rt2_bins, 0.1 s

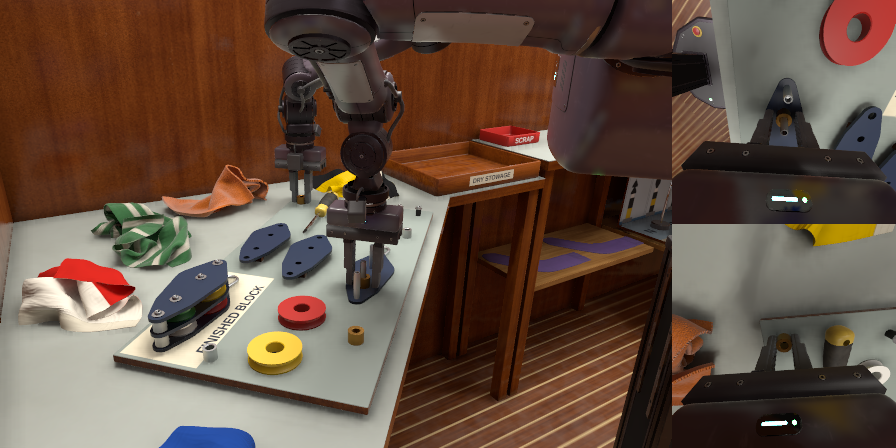R 629 -329 31, 0 0 -100, -100 -1 0, 21. L 389 32 36, 0 0 -100, 100 1 0, 31. Base. Camera 223 736 416, 27 -89 -37, -96 -29 0

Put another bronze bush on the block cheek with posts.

0 128 128 138 128 128 128 233 128 128 137 128 128 128 184 128 128 128
